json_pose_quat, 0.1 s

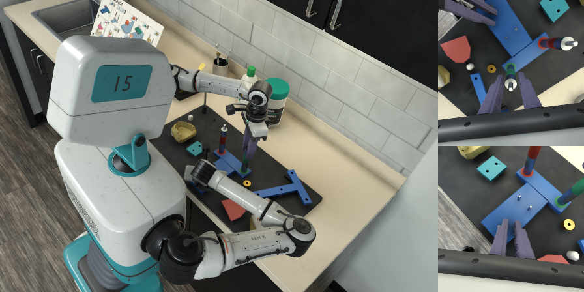R 370 41 40, 42 37 -83, 66 -75 0, 14. L 514 7 128, 0 0 -100, 44 90 0, 33. Base. Camera -187 -547 1073, 49 49 -73, 76 -64 9
{"right": {"position": [0.370, 0.041, 0.040], "rotation": [0.102, -0.895, -0.340, -0.272], "gripper": 0.014}, "left": {"position": [0.514, 0.007, 0.128], "rotation": [0.001, -0.225, -0.974, -0.002], "gripper": 0.033}, "base": [0.000, 0.000, 0.000]}

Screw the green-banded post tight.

{"right": {"position": [0.370, 0.041, 0.032], "rotation": [0.100, -0.896, -0.341, -0.266]}, "left": {"rotation": [0.002, 0.000, -1.000, -0.001]}}
